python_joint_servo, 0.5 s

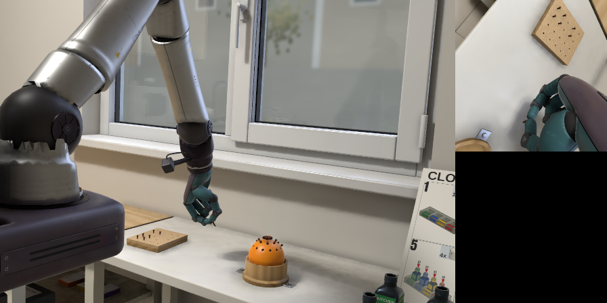R joints -3 42 7 102 -16 17 -67, 561 42 100, 25 -56 -79, 22 82 -52, 0, tips 17 38 106, 20 53 108, 6 44 64, -10 41 58, -22 41 52. Torso joints 693. Base. Camera -366 -612 410, 82 56 -12, 56 -82 5
arm.servo_j([-0.049, 0.734, 0.125, 1.777, -0.273, 0.299, -1.166])
arm.gripper.move(0.000)
arm.move_thumb(0.017, 0.038, 0.106)
arm.move_index(0.020, 0.053, 0.108)
arm.move_middle(0.006, 0.044, 0.064)
arm.move_ring(-0.010, 0.041, 0.058)
arm.move_little(-0.022, 0.041, 0.052)
torso.move(0.693)
base.move(0.000, 0.000, 0.000)

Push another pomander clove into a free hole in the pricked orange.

arm.servo_j([-0.183, 0.778, -0.167, 1.825, -0.449, 0.207, -1.129])
arm.move_thumb(0.018, 0.042, 0.104)
arm.move_index(0.020, 0.049, 0.106)
arm.move_ring(-0.010, 0.042, 0.058)
arm.move_little(-0.021, 0.040, 0.053)
